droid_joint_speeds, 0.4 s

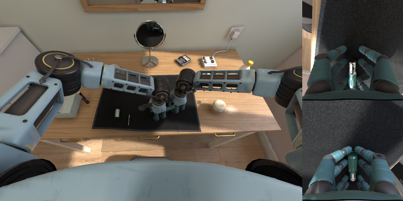R joints 78 38 -108 101 -103 65 45, 423 -127 20, -2 5 -100, -93 -37 0, 5, tips 19 -9 131, 19 12 131, -19 20 131, -19 -20 131. L joints 81 6 -113 89 -99 68 108, 383 -28 21, -1 3 -100, 93 37 0, 27, tips 19 22 131, 19 -22 131, -19 -22 131, -19 22 131. Torso joints 685. Base. Head 0 60. Camera 120 -1 617, 49 0 -87, 0 -100 0

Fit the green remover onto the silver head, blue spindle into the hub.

[0.00, 0.00, 0.00, 0.00, 0.00, 0.00, 0.00, 1.00, 0.000, 0.015, 0.000, 0.000, -0.014, 0.000, 0.000, 0.000, 0.000, 0.000, 0.000, 0.000, 0.00, 0.00, 0.00, 0.00, 0.00, 0.00, 0.00, 0.75, 0.000, 0.000, 0.000, 0.000, 0.000, 0.000, 0.000, 0.000, 0.000, 0.000, 0.000, 0.000, 0.000, 0.000, 0.000, 0.000, 0.00, 0.00]
